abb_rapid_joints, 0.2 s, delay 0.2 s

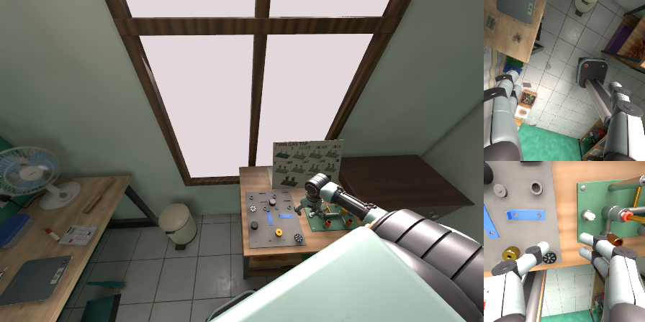R joints -20 49 101 42 -80 123, 317 -480 115, -5 -9 -100, -40 -91 10, 44, tips 0 -31 145, 12 30 147, -12 30 146. L joints 25 82 114 -87 115 -63, 388 452 521, 1 -1 -100, 0 -100 1, 126, tips 0 75 145, 12 -74 147, -12 -74 147. Torso joints 899. Base. Head -26 46. Camera 124 -35 862, 63 -30 -72, -43 -90 0
T_ROB_R: MoveAbsJ [-20.5,49.3,100.5,42.3,-80.0,123.2], vmax, fine, tool0;
T_ROB_R: g_MoveTo 43.6;
T_ROB_R: Set_thumb [0.0,-31.1,145.5];
T_ROB_R: Set_index [11.5,29.8,146.6];
T_ROB_R: Set_middle [-11.5,29.5,146.5];
T_ROB_L: MoveAbsJ [24.6,81.6,114.2,-86.9,114.8,-63.3], vmax, fine, tool0;
T_ROB_L: g_MoveTo 126.1;
T_ROB_L: Set_thumb [0.0,75.1,145.4];
T_ROB_L: Set_index [11.5,-74.1,146.5];
T_ROB_L: Set_middle [-11.5,-74.1,146.5];
Set_torso [898.8];
Set_base [0.0,0.0,0.0];
Set_head [-25.7,45.9];

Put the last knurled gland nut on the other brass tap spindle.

T_ROB_R: MoveAbsJ [-17.6,24.8,104.9,17.8,-86.5,93.6], vmax, fine, tool0;
T_ROB_R: g_MoveTo 44.1;
T_ROB_R: Set_thumb [0.0,-31.4,145.7];
T_ROB_R: Set_index [11.5,29.8,146.9];
T_ROB_R: Set_middle [-11.5,30.4,146.3];
T_ROB_L: MoveAbsJ [24.5,81.7,114.3,-86.8,114.6,-63.2], vmax, fine, tool0;
Set_base [0.0,0.2,0.0];
